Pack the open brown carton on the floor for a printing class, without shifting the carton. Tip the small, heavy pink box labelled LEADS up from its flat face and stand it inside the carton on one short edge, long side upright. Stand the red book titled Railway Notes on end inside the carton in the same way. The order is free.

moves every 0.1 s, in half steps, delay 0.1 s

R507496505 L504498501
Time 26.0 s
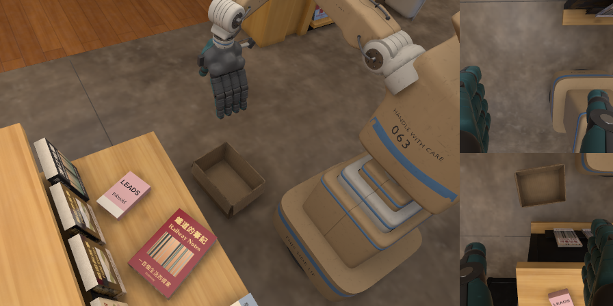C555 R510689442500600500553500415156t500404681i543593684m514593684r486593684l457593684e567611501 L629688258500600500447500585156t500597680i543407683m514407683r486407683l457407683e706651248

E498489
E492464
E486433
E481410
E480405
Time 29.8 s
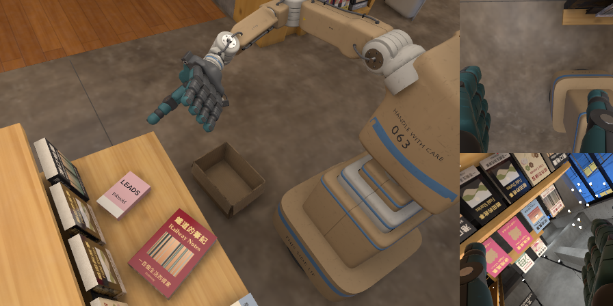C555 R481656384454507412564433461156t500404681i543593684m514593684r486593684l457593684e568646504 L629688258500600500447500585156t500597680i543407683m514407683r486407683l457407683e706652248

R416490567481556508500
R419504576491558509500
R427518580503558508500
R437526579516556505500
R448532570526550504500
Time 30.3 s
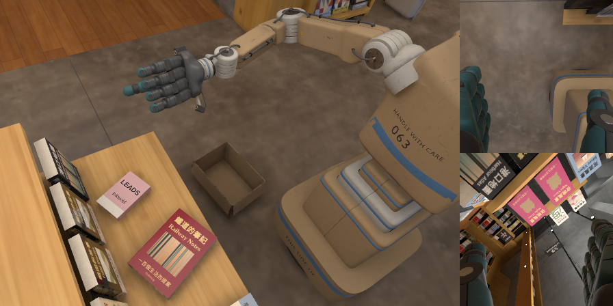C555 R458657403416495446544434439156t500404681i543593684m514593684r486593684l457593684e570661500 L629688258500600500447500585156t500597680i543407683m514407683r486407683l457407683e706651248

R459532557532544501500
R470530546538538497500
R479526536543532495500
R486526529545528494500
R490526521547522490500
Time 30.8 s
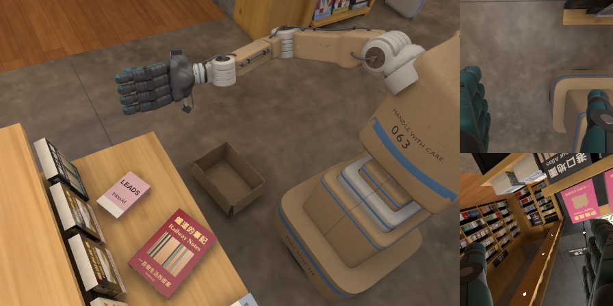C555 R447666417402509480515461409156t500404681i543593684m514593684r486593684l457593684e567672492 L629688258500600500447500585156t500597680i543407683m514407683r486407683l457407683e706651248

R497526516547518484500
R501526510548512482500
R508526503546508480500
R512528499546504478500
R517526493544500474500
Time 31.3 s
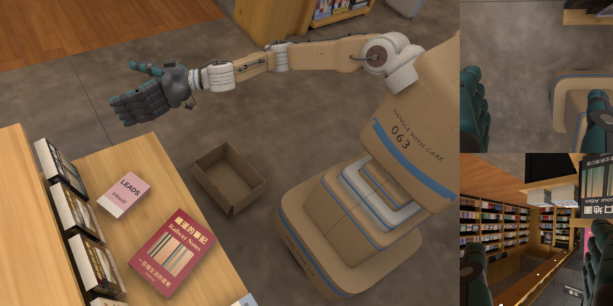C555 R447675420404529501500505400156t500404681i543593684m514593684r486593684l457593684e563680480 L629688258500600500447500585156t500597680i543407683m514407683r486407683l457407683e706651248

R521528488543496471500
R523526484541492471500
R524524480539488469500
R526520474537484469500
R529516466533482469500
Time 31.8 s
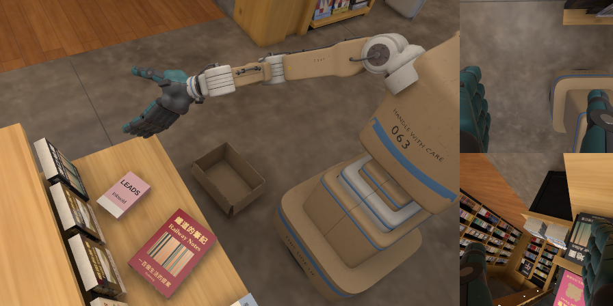C555 R453683415415552511515543411156t500404681i543593684m514593684r486593684l457593684e558683468 L629688258500600500447500585156t500597680i543407683m514407683r486407683l457407683e706651248

R527512460529480466500 L504496500
R526504452525476466500
R523494444521472468500
R517482439512472471500
R509472439502476476500
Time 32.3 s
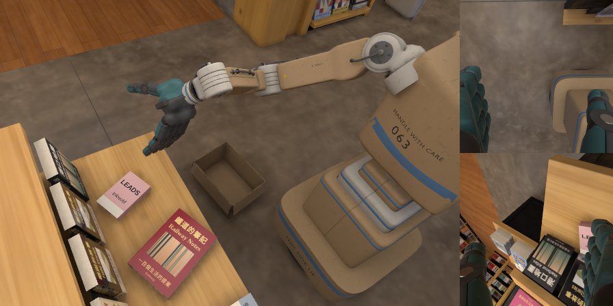C555 R459686402432573509549554431156t500404681i543593684m514593684r486593684l457593684e551682452 L630688258500600500447500585156t500597680i543407683m514407683r486407683l457407683e706651248

R503466442496482482500
R498462446493486485500
R498460450491490489500
R498460456489492491500
R497462462489492493500
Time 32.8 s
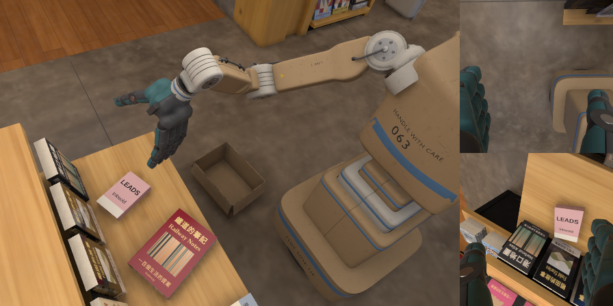C555 R460677386443582496566542438156t500404681i543593684m514593684r486593684l457593684e542673439 L630688258500600500447500585156t500597680i543407683m514407683r486407683l457407683e707651248

R497462466489494493500
R496466470488496495500
R498470476490496497500
R499474482492496497500
R501476484494496498500
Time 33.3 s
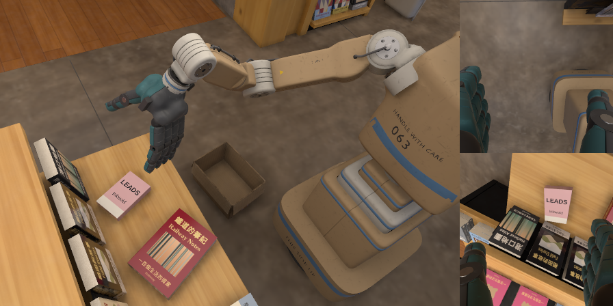C555 R459669377449584485571533438156t500404681i543593684m514593684r486593684l457593684e538665433 L630688258500600500447500585156t500597680i543407683m514407683r486407683l457407683e707651248

R501482490496498498500
R500488494
R502494498498500500500
hold
hold
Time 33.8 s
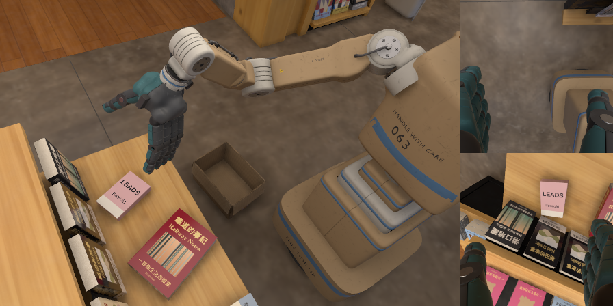C555 R459666374450585483573530438156t500404681i543593684m514593684r486593684l457593684e537662431 L630688258500600500447500585156t500597680i543407683m514407683r486407683l457407683e707651248

hold
hold
hold
R501496506
R501494506
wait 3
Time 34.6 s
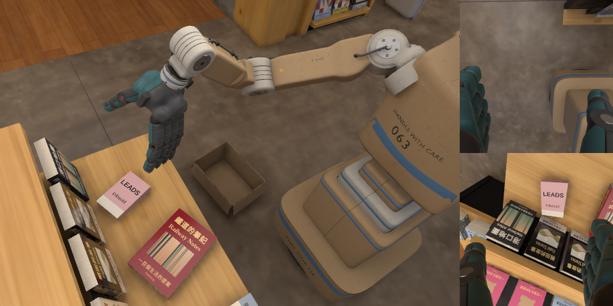C555 R459666375450585483573530438156t500404681i543593684m514593684r486593684l457593684e537662432 L630688258500600500447500585156t500597680i543407683m514407683r486407683l457407683e707651248

R502502502 L504500500
R502512502e499514492 L504510500e488526499
R500526502e495528492 L502522502e490532497
R500540500500500498500e493540493 L502534502e493534493
R500546500e492548495 L504542500500500500500e497536494
R502546502e492550497 L504546500e499536494
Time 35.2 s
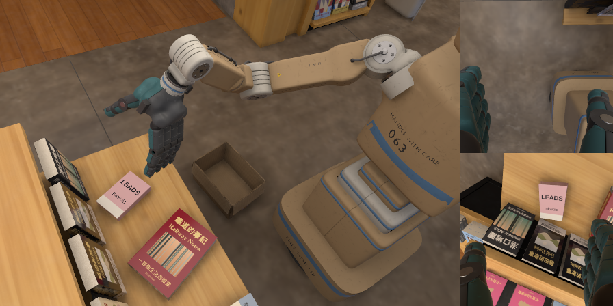C555 R458672374451585483573530438156t500404681i543593684m514593684r486593684l457593684e536667432 L629693258500600500447500585156t500597680i543407683m514407683r486407683l457407683e707653247

R502542504e492548497 L504542500500500500500e499530494
R500540504e490546495 L504536500e499522494
R500538502500500500500e491544493 L504536500e500514494
R502538502e490544495 L506536500e502508494
R502534502e490542495 L506534500e502500496
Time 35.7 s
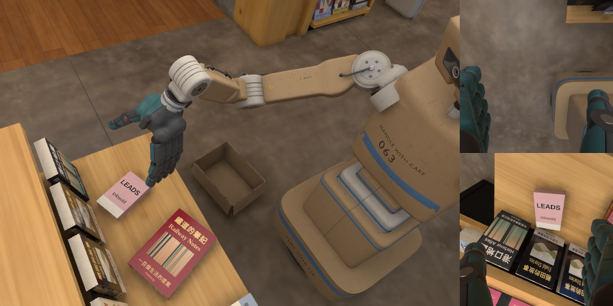C555 R458685375451585483573530438156t500404681i543593684m514593684r486593684l457593684e534680434 L629706258501600500447500585156t500597680i543407683m514407683r486407683l457407683e710655246

R500532502e488540495 L506530502e500490496
R500534502e488542495 L504536502502500500500e496504496
R502536502e488544495 L504544500502500498500e489532493
R502536502e488544495 L506548500504500496500e487550491
R502532502e488540495 L506548500504500494500e485556491
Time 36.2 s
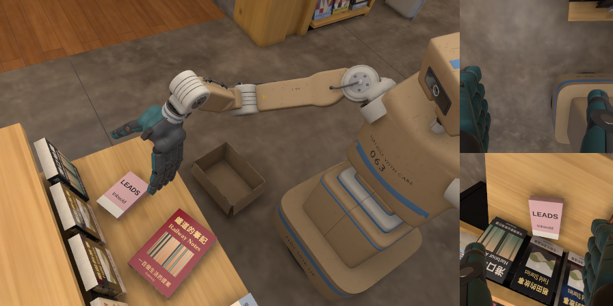C555 R458696375451585483573530438156t500404681i543593684m514593684r486593684l457593684e531692435 L629718258502600501447500585156t500597680i543407683m514407683r486407683l457407683e710652245

R502532502e488544497 L506556499502500494500e483574489
R502536502e488546499 L508560501502500494500e485572489
R500530502e486542499 L508554501504500494500e487554491
R502518502e484534497 L508538501e484494497
R502508502e488524495 L508520501500500498500e488490499
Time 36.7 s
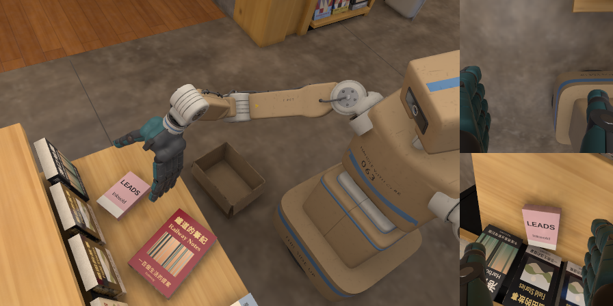C555 R458706375451585483573530438156t500404681i543593684m514593684r486593684l457593684e528703437 L629735258508600505447500585156t500597680i543407683m514407683r486407683l457407683e706662243

R502496504500500502500
hold
hold
hold
hold
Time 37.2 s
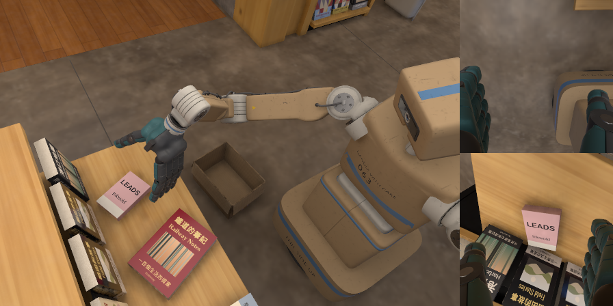C555 R459707375450585483573530438156t500404681i543593684m514593684r486593684l457593684e526705438 L629738258509599505447500585156t500597680i543407683m514407683r486407683l457407683e705658243

R494506500499500494500t500503500i500496500m500496500r500496500l500496500
R486512497497498490500t500503501i500499500m500499500r500499500l500499500
R474520494497496482500t500510504i500496501m500496501r500496501l500496501
R469526491498496474500t500503500i500496500m500496500r500496500l500496500
R467530489498496470500t500507499i500491500m500491500r500491500l500491500
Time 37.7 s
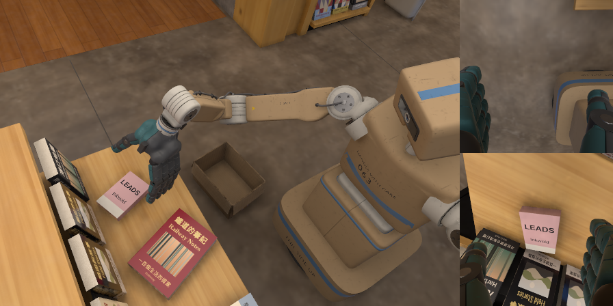C555 R455710374458589481576523439156t500407682i543591684m514591684r486591684l457591684e525703435 L629738258509599505447500585156t500597680i543407683m514407683r486407683l457407683e705658243

R469530489498498470500t500507498i500490499m500490499r500490499l500490499
R473530488496498472500t500508498i500490499m500490499r500490499l500490499
R477530490498498474500t500508498i500489499m500489499r500489499l500489499
R484524495498498480500t500509499i500488500m500488500r500488500l500488500
R492514497499498488500t500510499i500495500m500495500r500495500l500495500
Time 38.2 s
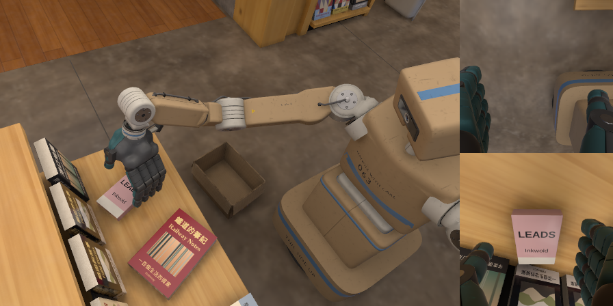C555 R447720370486597478581499442132t500418681i543576683m514576683r486576683l457576683e521692420 L629738258509599505447500585156t500597680i543407683m514407683r486407683l457407683e705658243

R496504500500500496500t500503500
Rt500506501i500496500m500496500r500496500l500496500
Rt500502500i500497500m500497500r500497500l500497500
Rt500504500i500499500m500499500r500499500l500499500
R504500502t500501499i500499500m500499500r500499500l500499500
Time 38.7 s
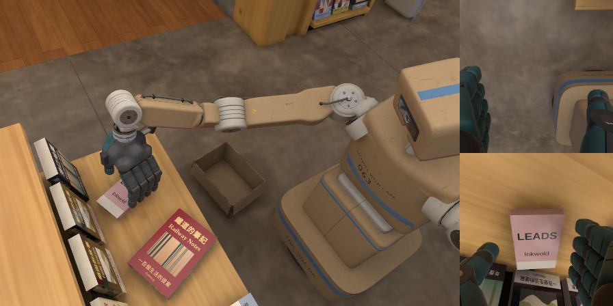C555 R445722370492597478581494442115t500427681i543568683m514568683r486568683l457568683e521688416 L629738258509599505447500585156t500597680i543407683m514407683r486407683l457407683e705658243

R504502500502500500500t500502500i500498500m500498500r500498500l500498500
R502504500504500498500t500508500i500496500m500496500r500496500l500496500
R502506500506500497500t500501500i500500501m500500501r500500501l500500501
R504508500506500499500i500501500m500501500r500501500l500501500
R504508500504500498500
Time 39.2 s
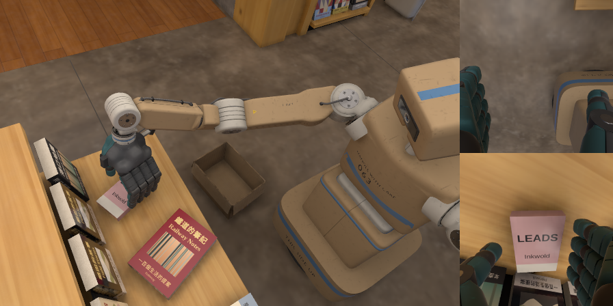C555 R445723369494598481581494442108t500432681i543566684m514566684r486566684l457566684e521687414 L629738258509599505447500585156t500597680i543407683m514407683r486407683l457407683e705658243

R502506500504500498500 L512494501
R502506500504500500500
R504508500504500500500
R504508502
R504506502
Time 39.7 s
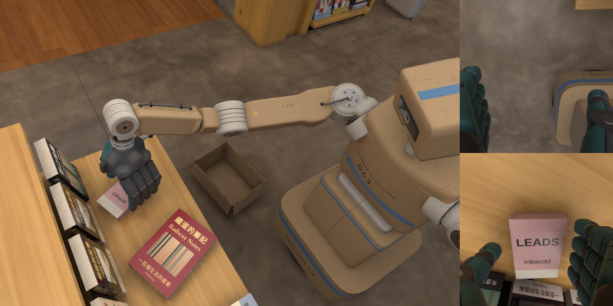C555 R445726369495599485581496442111t500430681i543567683m514567683r486567683l457567683e521687411 L629738258509599505447500585156t500597680i543407683m514407683r486407683l457407683e705656244

R504508502500500500500
R504510502
R504508502
R502508502500500500500
R502506500
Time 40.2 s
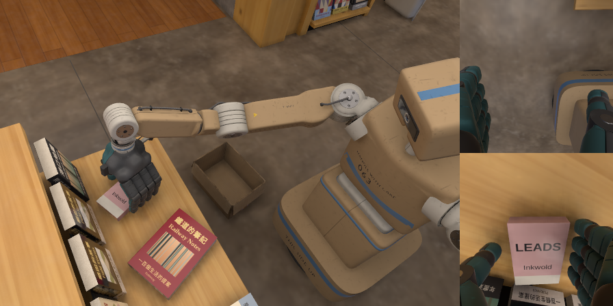C555 R445729369495599486581496442111t500430681i543567683m514567683r486567683l457567683e521688411 L629738258509599505447500585156t500597680i543407683m514407683r486407683l457407683e705656244

R504506500t500502500i500497500m500497500r500497500l500497500
R504506502t500508500i500492500m500492500r500492500l500492500
R504508504t500511500i500488500m500488500r500488500l500488500
Rt500512500i500488500m500488500r500488500l500488500
R504506502t500512500i500488500m500488500r500488500l500488500
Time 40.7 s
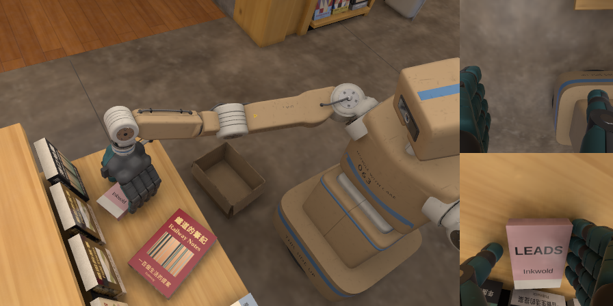C555 R445731369494599486582497442101t500434680i543560683m514560683r486560683l457560683e521689411 L629738258509599505447500585156t500597680i543407683m514407683r486407683l457407683e705656244

Rt500512500i500502500m500502500r500502500l500502500
R504498504500500500500t500504500i500499500m500499500r500499500l500499500
R504498504t500510500i500496500m500496500r500496500l500496500
R504498502t500518499i500491500m500491500r500491500l500491500
Rt500520499
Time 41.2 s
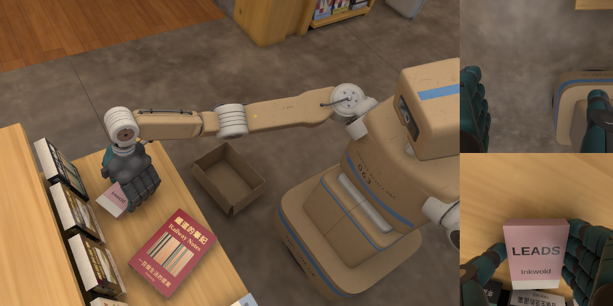C555 R445731369494599487582497442087t500442680i543555684m514555684r486555684l457555684e522689411 L629738258509599505447500585156t500597680i543407683m514407683r486407683l457407683e705656244

Rt500523497i500488499m500488499r500488499l500488499
hold
R504496502498502498500
R506488502496504496500
R510478505495508494500
R514470505489518489500
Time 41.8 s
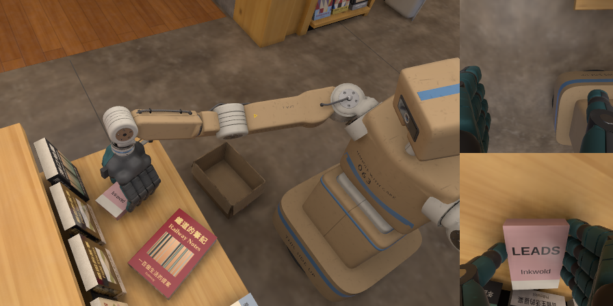C555 R445731369496599486581495441084t500443680i543554684m514554684r486554684l457554684e521688410 L629738258509599505447500585156t500597680i543407683m514407683r486407683l457407683e705656244

R518466503485526485500
R520468502486528481500
R520468504486528481500
R520468504484528481500
R520472504484526481500
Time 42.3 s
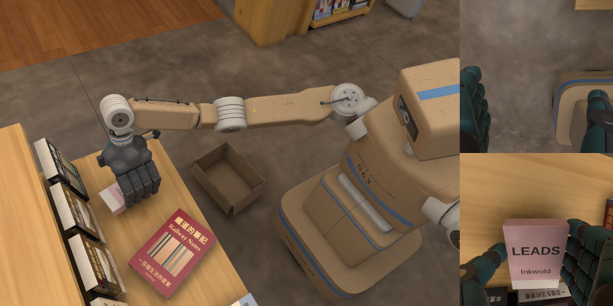C555 R449725369506597475564477426084t500443680i543553684m514553684r486553684l457553684e520684414 L629738258509599505447500585156t500597680i543407683m514407683r486407683l457407683e704655244

R520476504486526479500
R520478504486526479500
R518476503486526479500
R516476503486526479500
R516476503486526479500 L514494499
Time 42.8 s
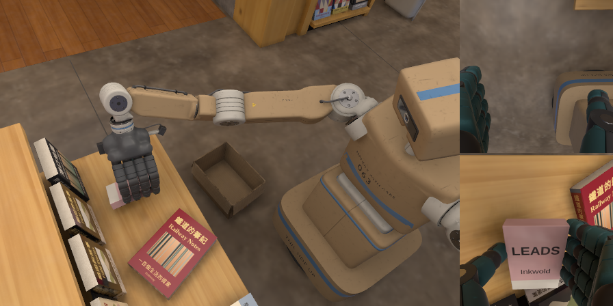C555 R454721369517590460536456418084t500443680i543553684m514553684r486553684l457553684e520682419 L629738258509599505447500585156t500597680i543407683m514407683r486407683l457407683e704655244

R516478505488526477500 Le502522496
R516478503488524477500 Le504532494
R514476501488524477500 Le502526496
R512478503488526477500 Le502520496
R512480503488524477500 Le502520496
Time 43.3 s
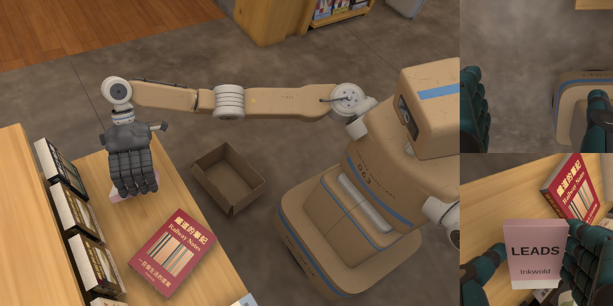C555 R457716369525580445504442419084t500443680i543553684m514553684r486553684l457553684e519682424 L629738258509599505447500585156t500597680i543407683m514407683r486407683l457407683e705656244

R512480505488524475500 Le502520496
R510478503488524475500 Le502522496
R510478503490522475500 Le502522496
R508480503490522473500 Le500520496
R506482502488522473500
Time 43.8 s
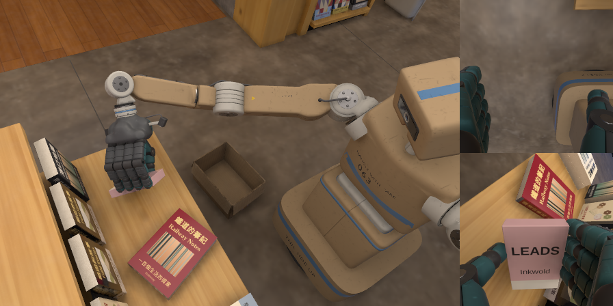C555 R458712369528567431471438428084t500443680i543553683m514553683r486553683l457553683e520684430 L629738258509599505447500585156t500597680i543407683m514407683r486407683l457407683e705656244

R506484502488522473500 L512494501500500500500
R506484502490522473500 Le502524496
R504484500490520473500 L512494499
R504486502488520473500
R502488502488520473500
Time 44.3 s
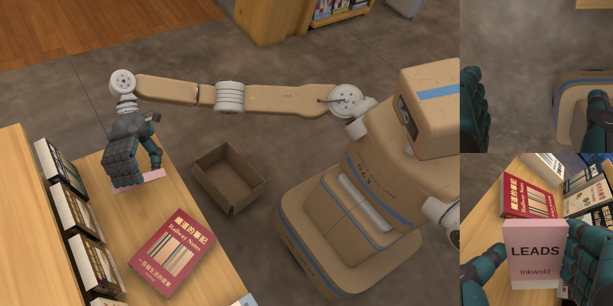C555 R458709368529552419440444443084t500443680i543553683m514553683r486553683l457553683e521688434 L629738258509599505447501585156t500597680i543407683m514407683r486407683l457407683e704655244

R500492502488520473500
R498492500488520471500
R498496502488518471500
R498496502488518471500
R496502502490520471500
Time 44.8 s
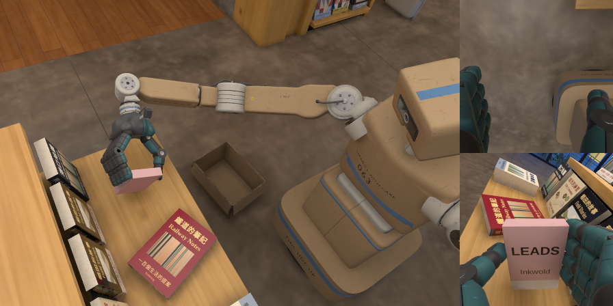C555 R457709368525535410417459461084t500443680i543553683m514553683r486553683l457553683e523693439 L629738258509599505447500585156t500597680i543407683m514407683r486407683l457407683e704655244

R494504501490520471500
R494506501488518471500
R494508500488518471500
R494512500490518471500
R494512501492516471500
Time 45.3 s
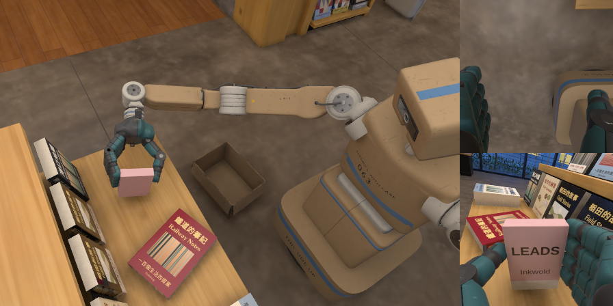C555 R454712368516520403403483481084t500443680i543553683m514553683r486553683l457553683e526701444 L629738258509599505447500585156t500597680i543407683m514407683r486407683l457407683e704655244

R496510502494512477500
R498504500495508486500
R502498500497506494500
hold
hold
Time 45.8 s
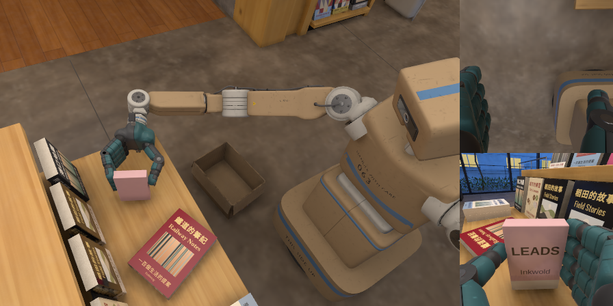C555 R452715368509513401400501491084t500443680i543553683m514553683r486553683l457553683e528706447 L629738258509599505447500585156t500597680i543407683m514407683r486407683l457407683e704655244

hold
hold
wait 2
R506490499
hold
R504492500500500500500
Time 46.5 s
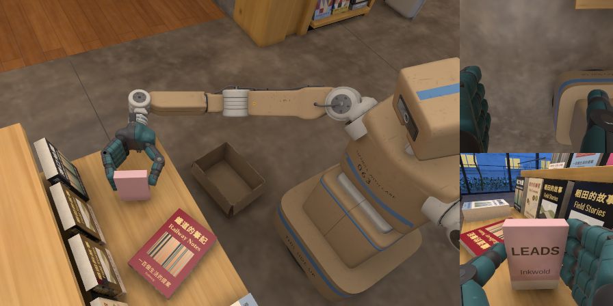C555 R452715368509513401400500491084t500443680i543553683m514553683r486553683l457553683e529706447 L629738258509599505447500585156t500597680i543407683m514407683r486407683l457407683e704655244

R504492500
hold
R504494500
R504500500
R504502500
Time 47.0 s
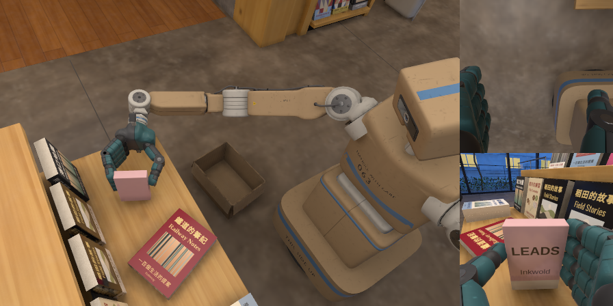C555 R452715368509513401400500491084t500443680i543553683m514553683r486553683l457553683e529706447 L629738258509599505447500585156t500597680i543407683m514407683r486407683l457407683e704655244

R506502500
R506502500
R504502500
R504492500
hold
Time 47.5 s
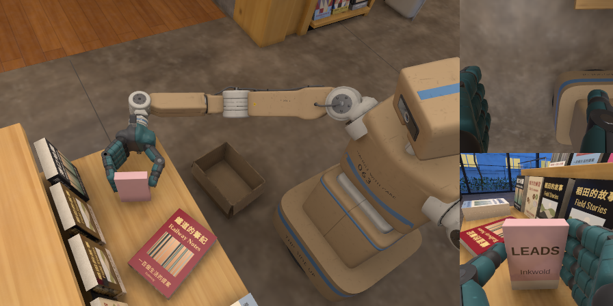C555 R452717367509513401400500491084t500443680i543553683m514553683r486553683l457553683e529707446 L629738258509599505447500585156t500597680i543407683m514407683r486407683l457407683e704655244

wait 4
R504496500t500516499i500493500m500493500r500493500l500493500
Rt500505500i500498500m500498500r500498500l500498500
Rt500499500i500501500m500501500r500501500l500501500
Rt500499500i500501500m500501500r500501500l500501500
R504494500t500498500i500502500m500502500r500502500l500502500
R504492500t500498500i500503500m500503500r500503500l500503500
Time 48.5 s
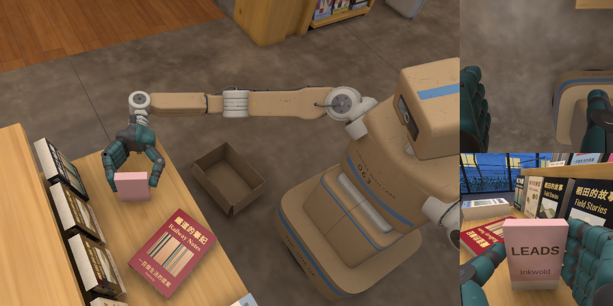C555 R452717367509513401400500491088t500441680i543554684m514554684r486554684l457554684e529707446 L629738258509599505447500585156t500597680i543407683m514407683r486407683l457407683e704655244

R504488500506500500500t500494500i500506500m500506500r500507500l500507500
R504486498516498501500t500488500i500511500m500511500r500511500l500512500
R504482494526498502500t500490500i500510500m500510500r500510500
R505478492532498505500
R505474492536498505500t500497500
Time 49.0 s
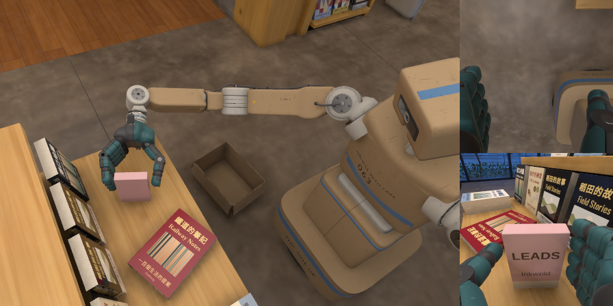C555 R452714366509527404400501490108t500432680i543565684m514565684r486565684l457565684e528704447 L629738258509599505447500585156t500597680i543407683m514407683r486407683l457407683e705656244

R505478492538498505500
R504478494536500505500
R504480494536498505500
R504482494538498505500
R505484492538498505500
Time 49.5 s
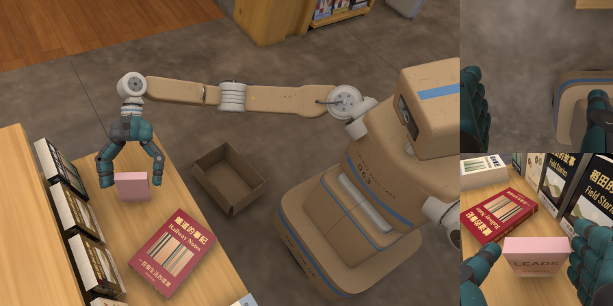C555 R452710365509558419401500489111t500430680i543567684m514567684r486567684l457567684e524695442 L629738258509599505447501585156t500597680i543407683m514407683r486407683l457407683e705656244

R507486493536498505500
R507488493536498503500
R504490494536498503500
R504492494536496505500
R506492497528496504500
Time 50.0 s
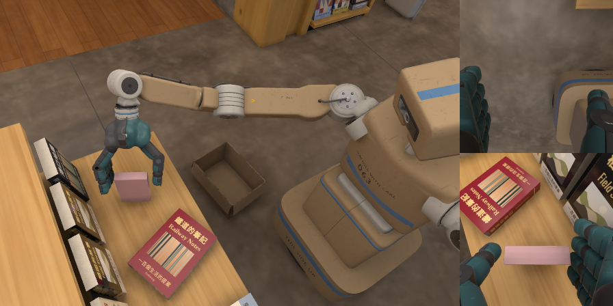C555 R452708364507582444401501489111t500430680i543567684m514567684r486567684l457567684e520686428 L629738258509599505447501585156t500597680i543407683m514407683r486407683l457407683e704656244

R506490499520498504500t500503500i500498500m500498500r500498500l500498500
Rt500509500i500492500m500492500r500492500l500492500
R504496500504500500500t500513500i500488500m500488500r500488500l500488500
Rt500513500i500488500m500488500r500488500l500488500
R502500500t500512500i500488500m500488500r500488500l500488500
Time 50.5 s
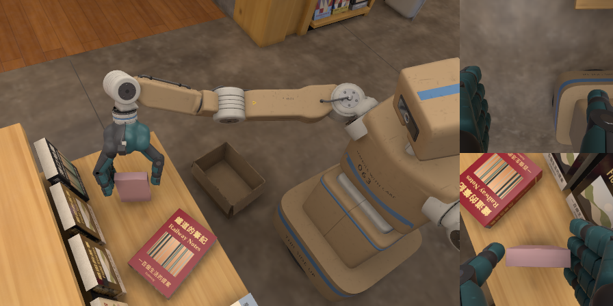C555 R453707363506589455401501488095t500438680i543558684m514558684r486558684l457558684e519682421 L629738258509599505447500585156t500597680i543407683m514407683r486407683l457407683e704655244

Rt500501500i500501500m500501500r500501500l500501500
Rt500506500i500501500m500501500r500501500l500501500
Rt500515499i500497500m500497500r500497500l500497500
Rt500520499i500493500m500493500r500493500l500493500
Rt500517499r500492500
Rt500522497i500488499m500488499r500487499l500488499
hold
R503488506498500500500
R503478516498502500500
